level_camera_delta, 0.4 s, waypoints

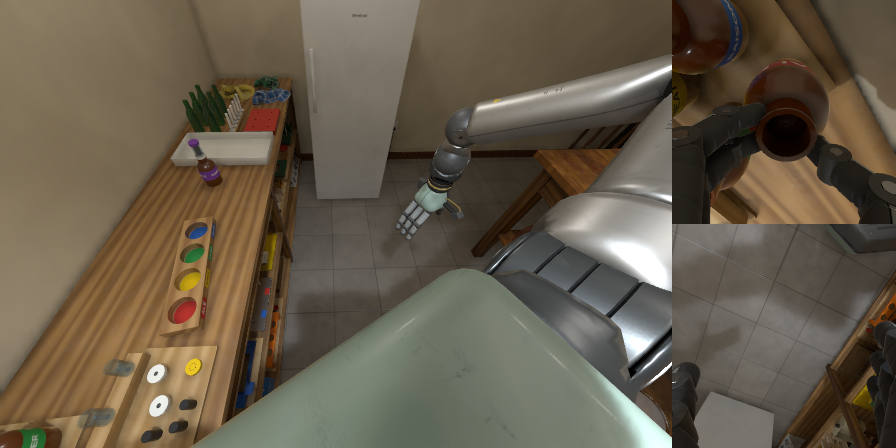R 270 562 448, 1 100 0, -85 1 -52, 126, tips 0 -75 145, 23 74 147, 0 74 147, -23 74 147. L -821 623 -94, 0 100 0, -79 0 61, 28, tips 0 24 144, 23 -22 147, 0 -21 146, -23 -98 133. Base. Camera 1660, 0 79 61, 100 0 0

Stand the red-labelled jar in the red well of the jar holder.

R502500499500500500500 L516406507500500500485t500459476i500537482m500536482r500509507 B500500500
